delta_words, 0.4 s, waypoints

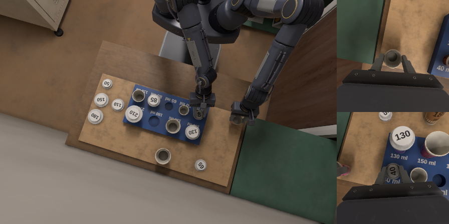R 150 1049 152, -1 84 -55, -100 0 3, 35. L 335 1062 128, -6 94 -33, -99 0 16, 50. Base. Camera 1119, 0 99 15, 100 0 0

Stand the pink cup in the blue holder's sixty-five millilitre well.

R left 1 down 22 away 3 tipaway 1 open 5 L left 1 up 1 near 1 tipaway 0 close 4 B500500500
